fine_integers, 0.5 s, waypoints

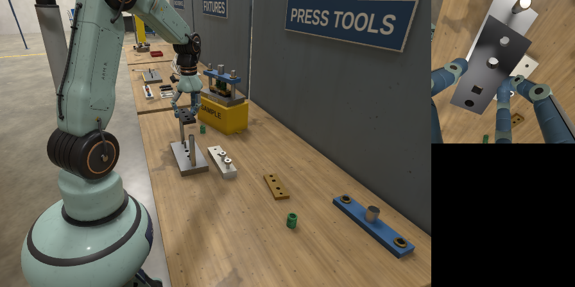R 330 307 212, -1 0 -100, 100 3 -1, 29, tips 0 -56 147, 5 3 147, -5 3 147. Base. Camera 124 -617 608, 27 83 -50, 95 -32 -2
33020,30662,21214,-21867,-22518,93,2933,0,-5640,14653,509,321,14665,-456,319,14671,0,0,0

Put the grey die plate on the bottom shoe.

32923,31144,10204,-22098,-22169,77,4239,0,-2221,14052,-2803,-1619,11448,2879,-1622,11441,-10,8,1
